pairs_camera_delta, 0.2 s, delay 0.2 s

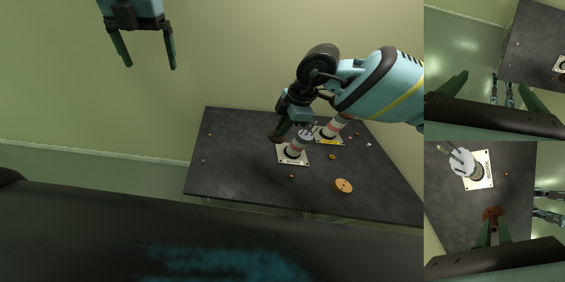R 230 -36 472, -1 62 78, -4 78 -62, 16. L -158 -202 362, 0 62 79, 99 10 -8, 110. Base. Camera 555, 0 -62 -79

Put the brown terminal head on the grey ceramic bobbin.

R: position x=+78 y=-50 z=-16 rotation rx=-0.1 ry=+11.8 rz=+14.5 grip=-15 | L: position x=+0 y=+0 z=+0 rotation rx=+0.0 ry=+0.0 rz=+0.0 | base forward=+0 left=+0 turn_left=+0.0
